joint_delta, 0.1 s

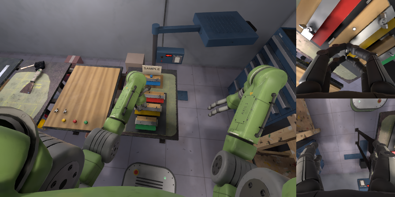R joints 18 -31 96 52 110 159 3, 433 -311 204, 0 0 -100, 0 100 0, 126, tips 18 -74 147, 18 74 147, -18 74 147, -18 -74 147. L joints -9 -22 77 40 39 -117 97, 481 133 53, 0 0 -100, -66 -75 0, 0, tips 19 7 145, 18 -3 145, -18 -5 146, -18 9 146. Torso joints 747. Base. Camera 100 11 779, 52 9 -85, 17 -99 0

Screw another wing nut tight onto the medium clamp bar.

R499502499499500500500500 L500506486507500501429500t499494497i500509495m500511494r500489495 B500500500
